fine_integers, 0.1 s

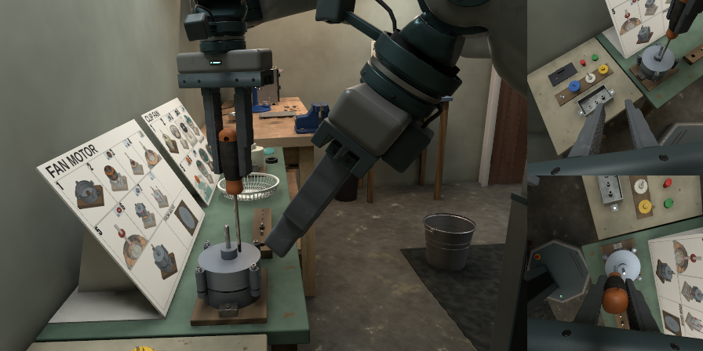R 553 5 242, 0 0 -100, 84 -55 0, 32. L 520 221 229, 45 -36 -82, -62 -78 0, 35. Base. Camera 603 570 403, -16 -94 -30, -98 18 -5
55345,493,24240,27602,14958,-18,3220,51965,22144,22943,26649,-9321,8349,3493,0,0,0

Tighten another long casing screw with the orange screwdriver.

57743,1583,24238,21978,22425,-34,2211,51969,22116,22938,26643,-9321,8345,3493,-1,18,4
